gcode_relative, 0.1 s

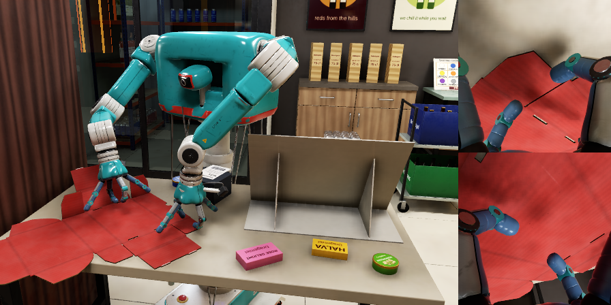R 490 2 37, 8 35 -93, 24 90 36, 44, tips 0 -29 111, 96 0 108, 0 28 111, -97 0 108. L 440 225 21, -2 -10 -99, 23 97 -10, 43, tips 0 29 111, 94 0 110, 0 -28 111, -95 0 110. Base. Camera 1158 849 535, -78 -54 -31, -57 82 1

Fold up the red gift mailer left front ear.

T1 G91 G1 X-0.2 Y3.6 Z0.0 A0.0 B0.0 C0.7 S43.8
T2 G91 G1 X-2.2 Y3.4 Z-0.1 A0.0 B0.0 C0.5 S43.6
M100 (base) 0.1 0.8 -0.8
